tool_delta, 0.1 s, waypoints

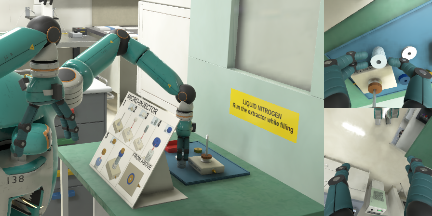R -238 371 1074, 0 100 0, 60 0 80, 126, tips 0 -75 146, 12 74 147, -12 74 147. L 94 653 1758, -1 100 0, 2 0 100, 40, tips 0 29 130, 12 -28 131, -12 -28 131. Base. Camera 696, 1 26 97, 100 -3 0

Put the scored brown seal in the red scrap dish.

R500500500 L498499472500500500506t500503500i500497500m500497500 B500500500
